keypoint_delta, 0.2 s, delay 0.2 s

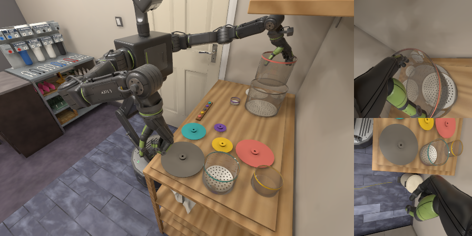R -99 381 312, -48 79 -38, 75 59 30, 4, tips 16 33 124, 16 60 125, 7 44 74, -10 40 66, -22 39 59. L 523 331 855, -11 99 -3, -98 -12 -17, 96, tips 12 15 120, 21 -124 113, 4 -119 116, -12 -123 111, -28 -117 92. Base. Camera 635, -2 62 78, 100 3 0

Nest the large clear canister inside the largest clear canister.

R500500500503503501496497499t500500500i500500500m500500500r500500500l501500499 L500515501500499501500499500t502514494m500495498r500498499l499496496 B500500500
